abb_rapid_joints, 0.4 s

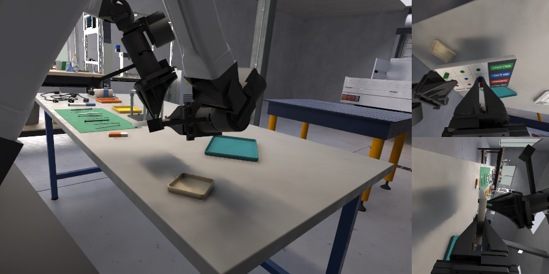R joints 2 30 117 -13 22 48, 447 -117 121, 23 94 -26, 7 25 97, 12. L joints 38 39 67 44 86 25, 454 -46 125, 35 -36 -86, 30 92 -26, 9. Camera 84 -553 241, 73 64 -26, 68 -73 9
T_ROB_R: MoveAbsJ [1.8,30.1,116.6,-12.5,21.5,48.1], vmax, fine, tool0;
T_ROB_R: g_MoveTo 11.9;
T_ROB_L: MoveAbsJ [38.0,38.7,67.5,43.9,86.1,24.8], vmax, fine, tool0;
T_ROB_L: g_MoveTo 8.8;

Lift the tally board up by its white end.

T_ROB_R: MoveAbsJ [1.8,30.1,116.8,-12.5,22.6,48.1], vmax, fine, tool0;
T_ROB_R: g_MoveTo 1.8;
T_ROB_L: MoveAbsJ [38.0,36.9,64.6,46.5,87.5,25.6], vmax, fine, tool0;
T_ROB_L: g_MoveTo 4.2;
